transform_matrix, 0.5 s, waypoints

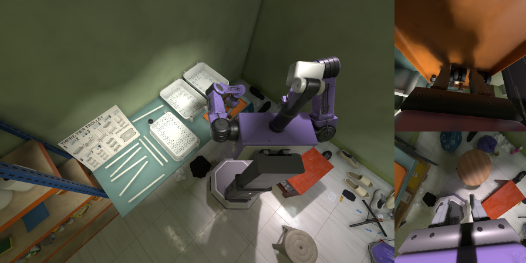R 409 -250 164, 18 0 -98, 0 -100 0, 44. L 456 143 24, -37 39 -84, -72 -69 0, 44. Base. Camera -324 342 1259, 44 2 -90, 1 -100 -2
right matrix: 0.984 -0.001 0.176 0.409 -0.001 -1.000 0.000 -0.250 0.176 0.000 -0.984 0.164; gripper: 0.044
left matrix: 0.581 -0.723 -0.374 0.456 -0.605 -0.691 0.395 0.143 -0.544 -0.003 -0.839 0.024; gripper: 0.044
base: 0.000 0.000 0.000

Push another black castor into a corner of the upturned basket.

left matrix: 0.580 -0.722 -0.376 0.450 -0.605 -0.692 0.395 0.150 -0.545 -0.001 -0.838 0.021
